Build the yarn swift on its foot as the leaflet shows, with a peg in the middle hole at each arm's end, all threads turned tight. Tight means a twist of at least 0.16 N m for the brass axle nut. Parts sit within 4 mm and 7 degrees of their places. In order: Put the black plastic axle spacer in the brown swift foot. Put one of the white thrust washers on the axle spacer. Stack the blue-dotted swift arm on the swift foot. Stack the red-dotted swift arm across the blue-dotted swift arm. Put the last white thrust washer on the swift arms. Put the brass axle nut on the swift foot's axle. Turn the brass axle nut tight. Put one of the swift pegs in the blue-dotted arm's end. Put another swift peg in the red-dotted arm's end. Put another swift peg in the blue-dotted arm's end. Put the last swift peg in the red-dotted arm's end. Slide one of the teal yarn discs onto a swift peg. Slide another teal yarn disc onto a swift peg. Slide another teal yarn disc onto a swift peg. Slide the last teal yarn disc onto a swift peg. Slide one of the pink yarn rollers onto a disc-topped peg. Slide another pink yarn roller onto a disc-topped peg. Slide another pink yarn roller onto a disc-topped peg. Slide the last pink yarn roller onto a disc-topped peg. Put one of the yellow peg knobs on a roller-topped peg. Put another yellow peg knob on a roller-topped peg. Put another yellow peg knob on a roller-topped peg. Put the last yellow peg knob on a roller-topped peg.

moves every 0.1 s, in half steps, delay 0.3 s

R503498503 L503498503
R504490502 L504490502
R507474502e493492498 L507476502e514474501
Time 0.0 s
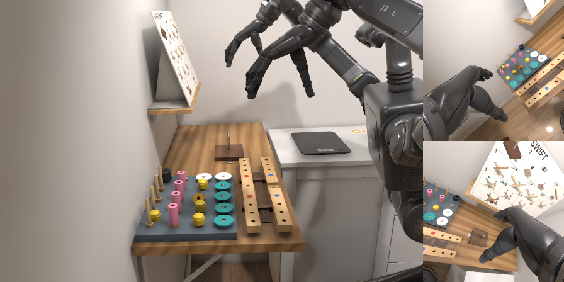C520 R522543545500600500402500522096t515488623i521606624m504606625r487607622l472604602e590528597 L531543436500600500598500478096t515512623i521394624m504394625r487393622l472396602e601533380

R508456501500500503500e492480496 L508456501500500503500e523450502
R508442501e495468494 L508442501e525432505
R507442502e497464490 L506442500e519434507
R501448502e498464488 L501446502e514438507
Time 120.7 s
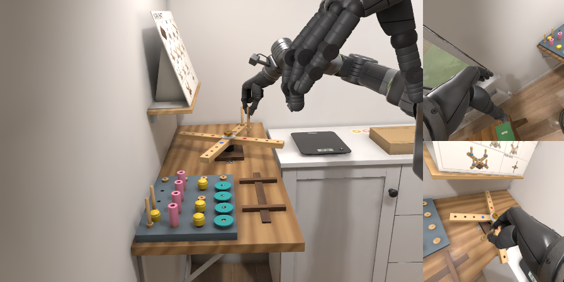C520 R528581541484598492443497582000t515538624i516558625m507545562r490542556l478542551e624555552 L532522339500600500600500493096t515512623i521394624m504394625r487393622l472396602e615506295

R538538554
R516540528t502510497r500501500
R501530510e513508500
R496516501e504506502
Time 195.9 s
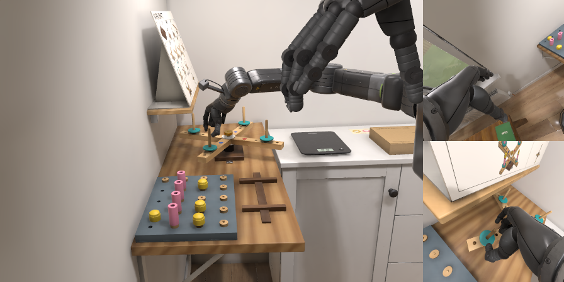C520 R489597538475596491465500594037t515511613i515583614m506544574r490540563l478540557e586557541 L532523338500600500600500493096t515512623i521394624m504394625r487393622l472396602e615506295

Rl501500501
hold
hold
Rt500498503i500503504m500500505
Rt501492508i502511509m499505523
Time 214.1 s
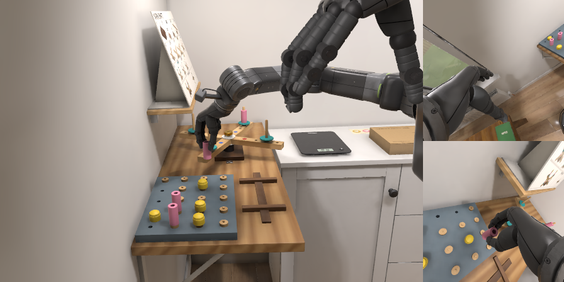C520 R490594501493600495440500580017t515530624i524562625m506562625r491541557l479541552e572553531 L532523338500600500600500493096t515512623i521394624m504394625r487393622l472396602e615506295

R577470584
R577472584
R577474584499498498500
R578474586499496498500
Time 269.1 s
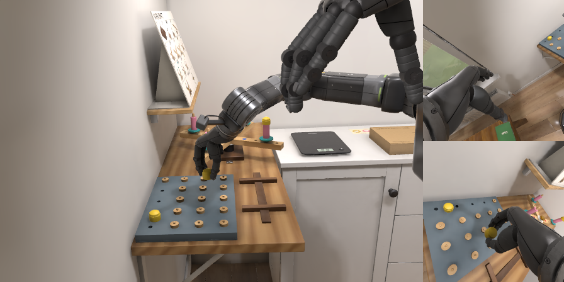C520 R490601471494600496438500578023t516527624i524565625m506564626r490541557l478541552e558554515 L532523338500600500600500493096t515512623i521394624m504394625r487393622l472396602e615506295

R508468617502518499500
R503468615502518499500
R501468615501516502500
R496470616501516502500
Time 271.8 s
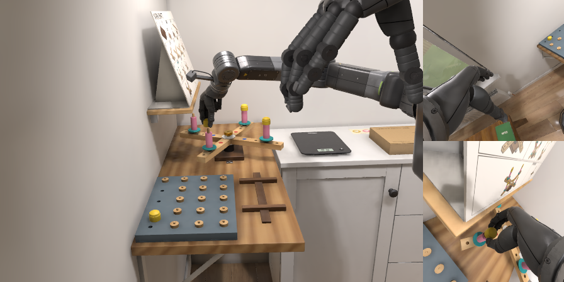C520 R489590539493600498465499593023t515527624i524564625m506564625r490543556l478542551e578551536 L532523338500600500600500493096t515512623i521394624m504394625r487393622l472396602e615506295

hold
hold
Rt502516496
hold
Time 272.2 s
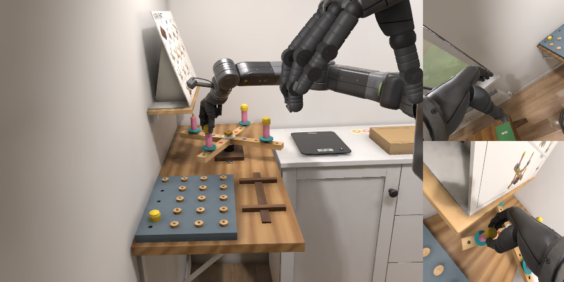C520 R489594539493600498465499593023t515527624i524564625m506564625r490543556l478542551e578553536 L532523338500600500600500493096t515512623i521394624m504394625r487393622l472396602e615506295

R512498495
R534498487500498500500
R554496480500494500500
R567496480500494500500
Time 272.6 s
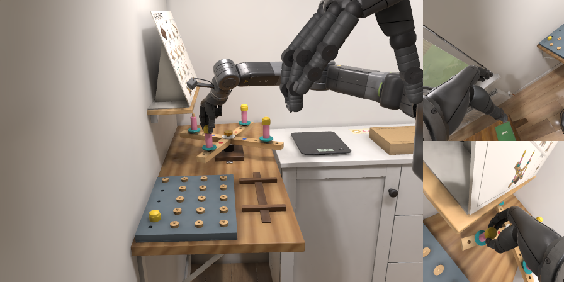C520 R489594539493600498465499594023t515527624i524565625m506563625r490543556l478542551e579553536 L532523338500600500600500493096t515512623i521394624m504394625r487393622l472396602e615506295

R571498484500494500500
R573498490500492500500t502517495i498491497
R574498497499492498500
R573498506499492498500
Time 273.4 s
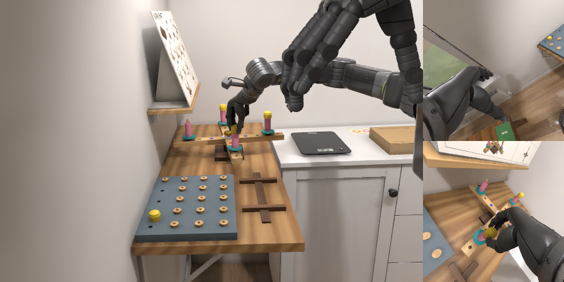C520 R515594536493600498456499590023t516527624i524565625m506563625r490543556l478542551e602554548 L532522338500600500600500493096t515512623i521394624m504394625r487393622l472396602e615506295

R561500538499494498500
R556498544500492500500
R553498550500492500500
R548498554500494500500
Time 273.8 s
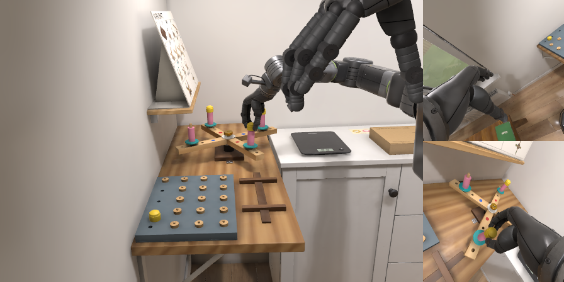C520 R527594541493600497453499588023t516526624i524565625m506563625r490543556l478542551e613556551 L532522339500600500600500493096t515512623i521394624m504394625r487393622l472396602e615506295

R542500556500494500500
R534498555500494500500
R525498555500494500500
R520498554500494500500
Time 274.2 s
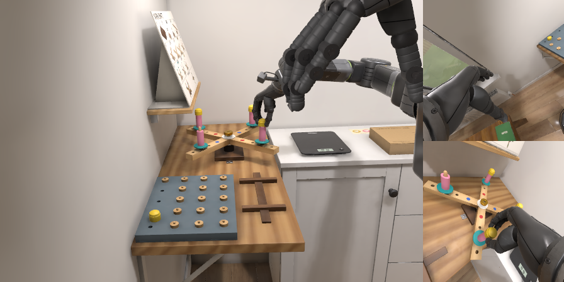C520 R537594551493600497449499586023t516526624i524565625m506564625r490543556l478542551e628557552 L532522339500600500600500493096t515512623i521394624m504394625r487393622l472396602e615506295

R514500551500494500500
R510498546
R505498540502496499500
R503498534
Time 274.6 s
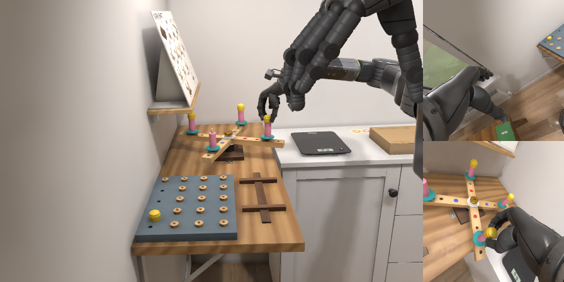C520 R543594563493600496444499583023t516526624i524565625m506564625r490543556l478542551e638558551 L532522339500600500600500493096t515512623i521394624m504394625r487393622l472396602e615506295

R502500530500498500500
R501500526501498502500
R500498521
R497498515
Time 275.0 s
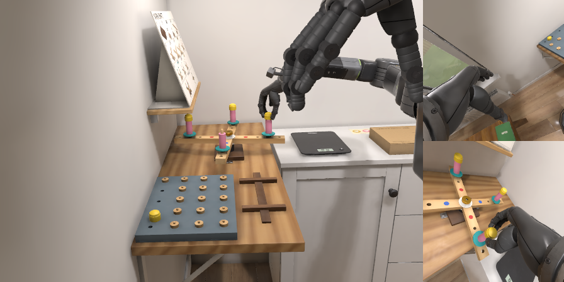C520 R544594570494600496443499582023t516526624i524565625m506564625r490543556l478542551e640558551 L532522339500600500600500493096t515512623i521394624m504394625r487393622l472396602e615506295

R495498504
R498498488
R497498479e501506502
R497498479499500498500e501506502
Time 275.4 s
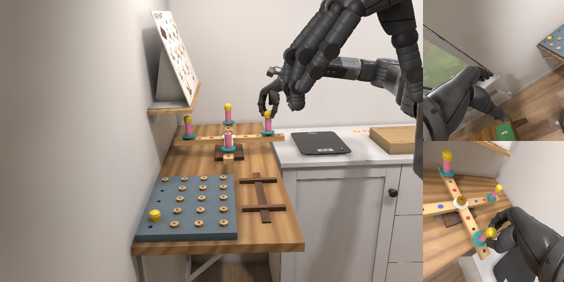C520 R544594574493600497442499582023t516526624i524565625m506564625r490543556l478542551e640558551 L532522339500600500600500493096t515512623i521394624m504394625r487393622l472396602e615506295

Re498504501
R499498498
R500500506
hold
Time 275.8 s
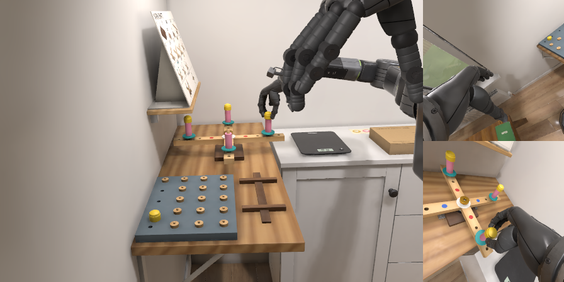C520 R544594571493600496442499582023t516526624i524565625m506564625r490543556l478542551e640558551 L532522339500600500600500493096t515512623i521394624m504394625r487393622l472396602e615506295

R498498501
hold
hold
hold
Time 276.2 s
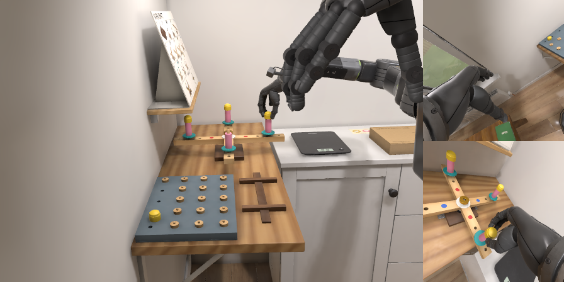C520 R544594572493600496442499582023t516526624i524565625m506564625r490543556l478542551e640558551 L532522339500600500600500493096t515512623i521394624m504394625r487393622l472396602e615506295

hold
R496498498
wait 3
Rt500509498i499495499m500497499
R499496498t500503500i500498500m500499500
Rt500499500i500501500m500501500
R499494498t500499500i500501500m500501500
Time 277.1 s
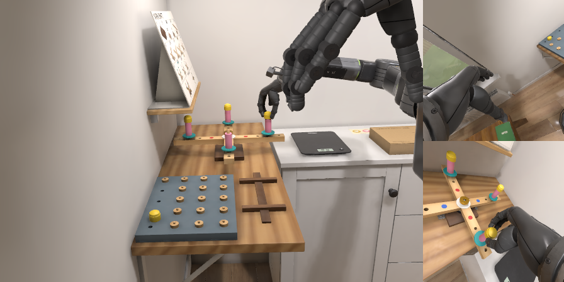C520 R544594572493600496442499582023t516526624i524565625m506564625r490543556l478542551e640558551 L532522339500600500600500493096t515512623i521394624m504394625r487393622l472396602e615506295

Rt500498500i500502500m500502500
R499492498t500498500i500502500m500502500
R497470497t500495500i500506500m500507500r500499501l500499501
R494446492t500496500m500507500r500500503l500500503
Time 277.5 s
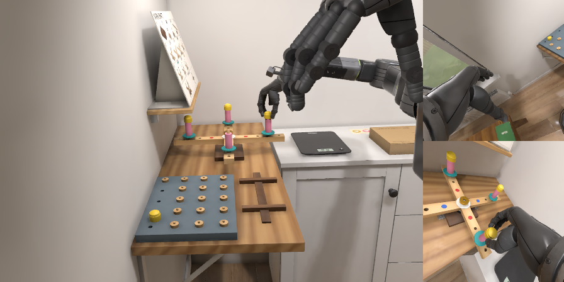C520 R544594572493600496442499582026t515524624i524566625m506565626r490543556l478542551e640558551 L532522339500600500600500493096t515512623i521394624m504394625r487393622l472396602e615506295

R473438465t500498500r500499504l500499504
R449448433500500503500r500498507l501497504
R429468411l501498504
R423486403498502501500i500501500r500499505
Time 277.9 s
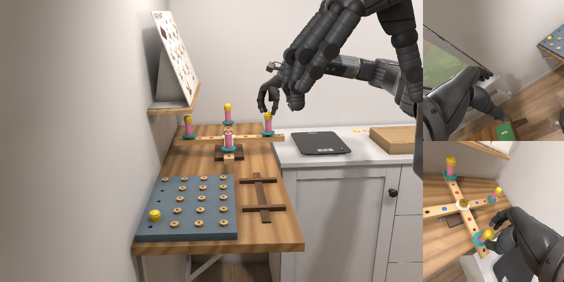C520 R543587571493600496442499582037t515520624i524572625m506572626r490542558l478541553e637558551 L532522339500600500600500493096t515512623i521394624m504394625r487393622l472396602e615506295

R422500399498502501500r500500502
R422504399497502503500r500500502l500500502
R424506399497502503500e409484488
R426508400497502503500e408482481
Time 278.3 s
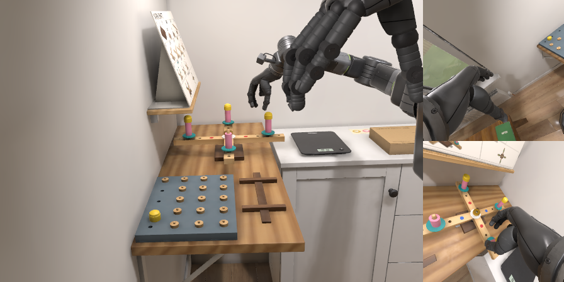C520 R532581556492600496442499582038t515520624i524573625m506573626r490540564l478539557e625556552 L532522339500600500600500493096t515512623i521394624m504394625r487393622l472396602e615506295

R424508402498502504500l501500501
R424512402498502504500
R426512403498502504500
R426514400497502505500
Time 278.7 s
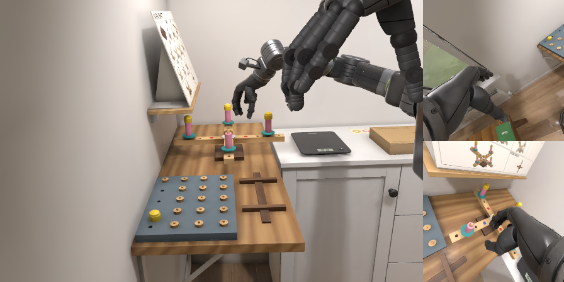C520 R517583537490599494444499583038t515520624i524573625m506573626r490540566l478539559e607553549 L532522339500600500600500493096t515512623i521394624m504394625r487393622l472396602e615506295

R427516402
R427516402495502504500
R426516403498502504500
R426516403497502505500e416496429
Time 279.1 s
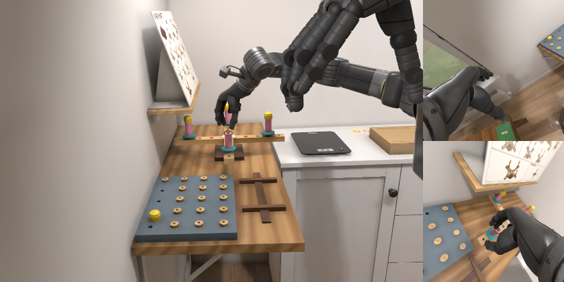C520 R500586515487599492445499584038t515520624i524573625m506573626r490540566l479539560e583552539 L532523338500600500600500493096t515512623i521394624m504394625r487393622l472396602e615506295

R428518403498502504500
R430518405497502505500
R428524403498502504500
R428524406498502504500
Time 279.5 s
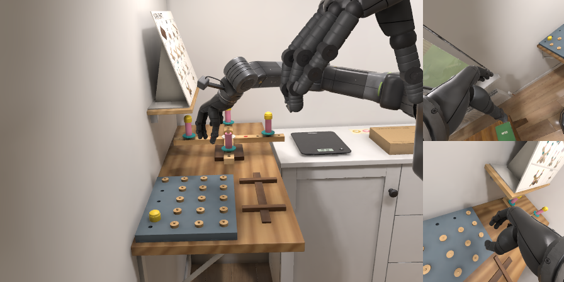C520 R487589498485598491446499584038t515520624i524573625m506573626r490540566l479539560e570552529 L532523338500600500600500493096t515512623i521394624m504394625r487393622l472396602e615506295

R430528405498502504500
R431532406497502505500
R432542408
R437550417498502504500
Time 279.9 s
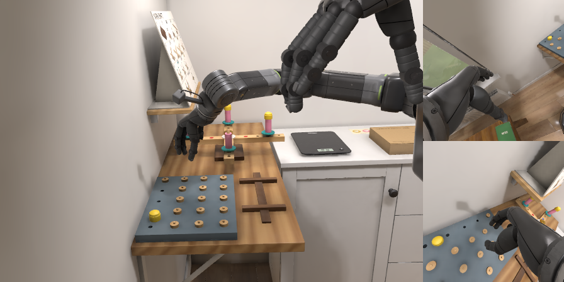C520 R471594476483598490448500585038t515520624i524573625m506573626r490540566l479539560e553553507 L532523338500600500600500493096t515512623i521394624m504394625r487393622l472396602e615506295

R449562431
R461566451498502504500
R478560474
R491544492
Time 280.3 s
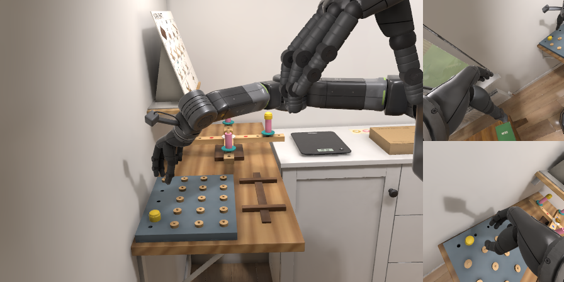C520 R459602460481598489449500586038t515520624i524573625m506573626r490540566l479539560e547557490 L531523338500600500600500493096t515512623i521394624m504394625r487393622l472396602e615506295

R500524500
hold
hold
hold
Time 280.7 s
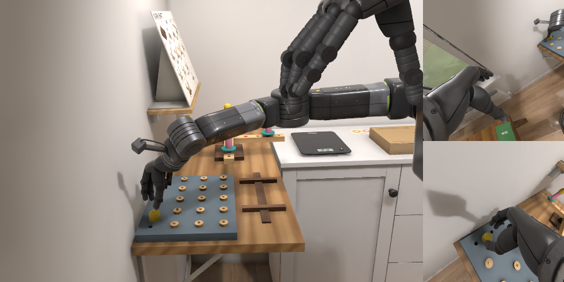C520 R453614453479597488449500586038t515520624i524573625m506573626r490540566l479539560e545563477 L531523338500600500600500493096t515512623i521394624m504394625r487393622l472396602e615506295

hold
hold
R504496505
R505496506
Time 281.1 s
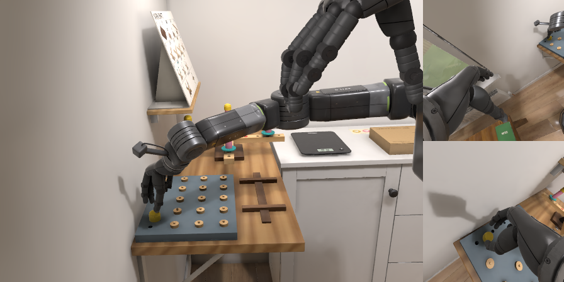C520 R453615453479597488449500586038t515520624i524573625m506573626r490540566l479539560e545563477 L532523338500600500600500493096t515512623i521394624m504394625r487393622l472396602e615506295

hold
hold
hold
R502516499
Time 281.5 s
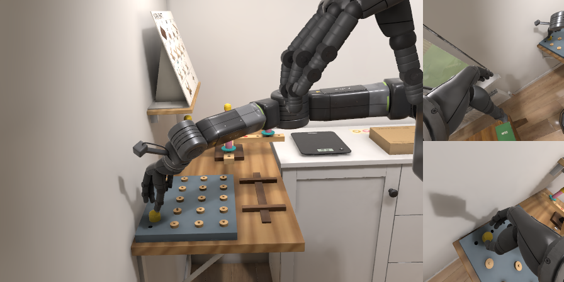C520 R454615453479597488449500586038t515520624i524573625m506573626r490540566l479539560e545563478 L532523338500600500600500493096t515512623i521394624m504394625r487393622l472396602e615506295

R503534497
R504544499
R503534500t500503500i499497500m500496500
R503520503t500505500i499495500m500494500
R503508503t500505500i500495500m500494500
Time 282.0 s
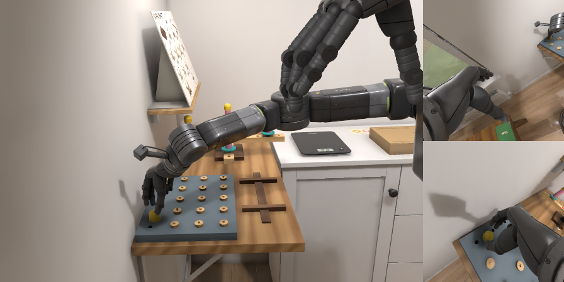C520 R454618453479597488449500586038t515520624i524573625m506573626r490540566l479539560e545565477 L532523338500600500600500493096t515512623i521394624m504394625r487393622l472396602e615506295

Rt500504500i500495500m500494500
R503502500t500504500i500495500m500494500
Rt500499500i500495500m500499500
Ri500494500m500500499
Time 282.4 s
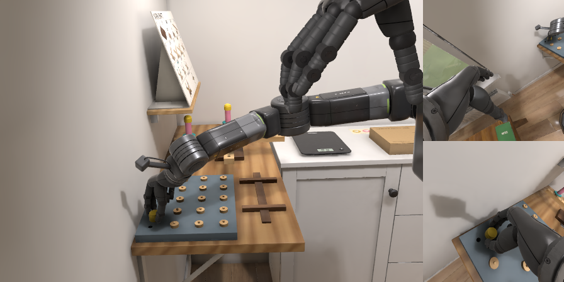C520 R454623453479597488449500586028t515525624i524569625m506567626r490540566l479539560e545567477 L531523338500600500600500493096t515512623i521394624m504394625r487393622l472396602e615506295

Rt500507498i500498499m500496498r500500499l500500499
Rt501516497i499496499m500493498r500500497l500500497
R501500502t502521494i499495497m499491497
R501490502t501519495i499493497r500500497l501500497
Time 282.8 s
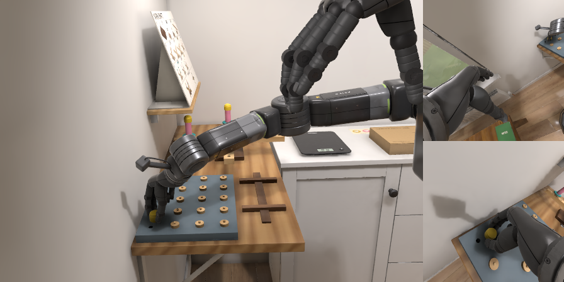C520 R454623453479597488449499586026t515523625i524564626m506566625r490540566l479539560e545568477 L532523338500600500600500493096t515512623i521394624m504394625r487393622l472396602e615506295

R503472503i499492497m499490497r500500497l501501498
R509450513m500490497l501501498
R522432532498498501500r500500497l500501498
R535430554
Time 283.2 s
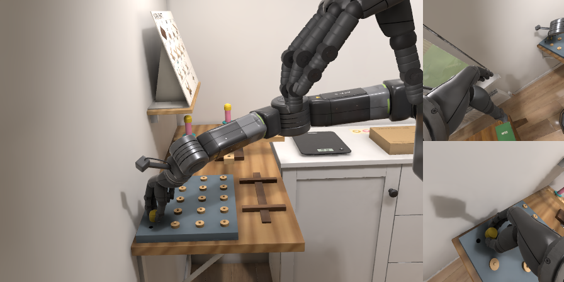C520 R454623453479597488449500586023t516527624i524564625m506565625r490540563l479539556e545567477 L531523338500600500600500493096t515512623i521394624m504394625r487393622l472396602e615506295

R548434575500496500500r500501497l500500498
R555444590500494500500
R560450596499494498500r500501497l500501498
R562456597499494498500
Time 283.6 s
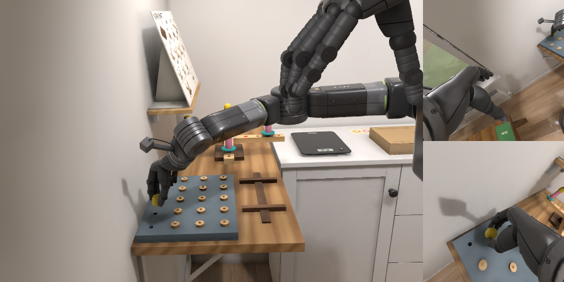C520 R457612458479597488449500586023t516527624i524564625m506565626r490540560l479540554e546562488 L531523338500600500600500493096t515512623i521394624m504394625r487393622l472396602e615506295

R563458596500494497500e559490600
R562460597500492500500r500501499l500501499e565492595
R563462599500492500500
R564464600500492500500
